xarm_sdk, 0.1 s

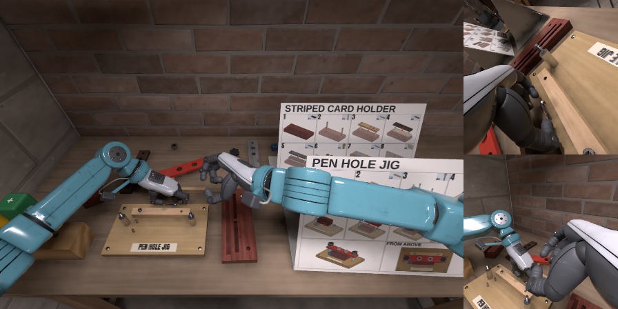R 398 64 1072, -6 73 -69, 94 28 21, 10, tips 17 29 106, 18 65 108, 7 44 75. L 472 186 883, 0 -4 -100, 1 100 -4, 27, tips 16 -17 107, 16 -76 108, 6 -43 74. Base. Head 0 45. Camera 126 0 1442, 71 0 -70, 0 -100 0
right.set_servo_cartesian([397.5, 63.9, 1072.1, 162.8, -44.2, 118.9])
right.set_gripper_position(87)
right.move_thumb(17.4, 29.5, 106.4)
right.move_index(17.6, 64.6, 108.0)
right.move_middle(6.6, 43.9, 74.6)
left.set_servo_cartesian([472.1, 186.0, 883.1, -177.9, 0.0, 179.3])
left.set_gripper_position(243)
left.move_thumb(16.0, -17.4, 106.8)
left.move_index(16.2, -76.3, 107.6)
left.move_middle(5.9, -43.3, 73.9)
base.move(0.0, 0.0, 0.0)
head.move(0.1, 44.8)

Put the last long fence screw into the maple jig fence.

right.set_servo_cartesian([397.5, 64.0, 1072.1, 162.8, -44.2, 118.9])
right.set_gripper_position(88)
right.move_thumb(17.4, 29.2, 106.7)
right.move_index(17.1, 64.6, 108.0)
right.move_middle(6.6, 44.0, 74.7)
left.set_servo_cartesian([472.2, 186.0, 875.0, -178.0, 0.2, 179.3])
left.set_gripper_position(241)
left.move_thumb(15.7, -17.6, 107.1)
left.move_index(16.0, -76.1, 107.6)
left.move_middle(5.9, -43.3, 73.7)
